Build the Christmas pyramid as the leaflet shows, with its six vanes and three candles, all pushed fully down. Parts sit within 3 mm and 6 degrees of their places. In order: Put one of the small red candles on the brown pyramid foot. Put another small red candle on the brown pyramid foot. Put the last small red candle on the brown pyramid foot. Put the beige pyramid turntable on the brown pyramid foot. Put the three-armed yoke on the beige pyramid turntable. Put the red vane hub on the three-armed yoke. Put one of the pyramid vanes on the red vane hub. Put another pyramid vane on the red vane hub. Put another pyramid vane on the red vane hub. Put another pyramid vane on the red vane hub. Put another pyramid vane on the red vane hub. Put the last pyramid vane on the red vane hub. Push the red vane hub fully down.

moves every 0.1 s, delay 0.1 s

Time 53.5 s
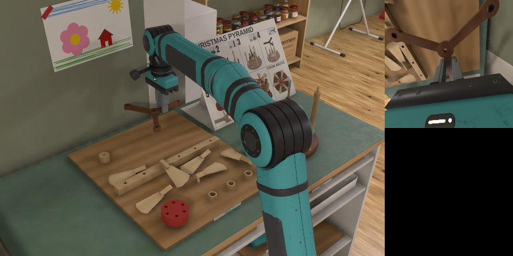C533 R478678560499600500438499578015

R563463498500509500500
R567469497500510500500
R570473497500510499500
R571475497500510499500
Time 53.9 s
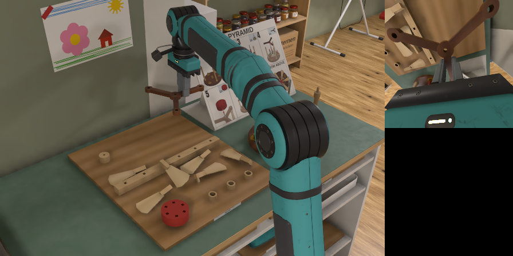C533 R498666560499600500446499584015

R571476497500510499500
R571476497500510499500
R571476497500510499500
R571476497500510499500
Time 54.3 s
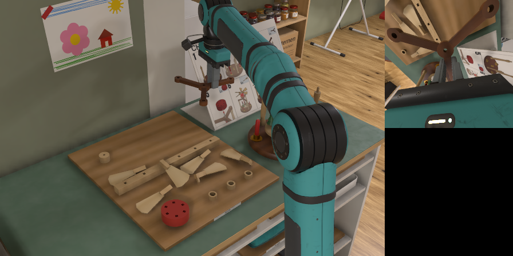C533 R521658559499600500456500590015

R571475497500510500500
R571475497500510500500
R571475498500510500500
R571476498500510499500
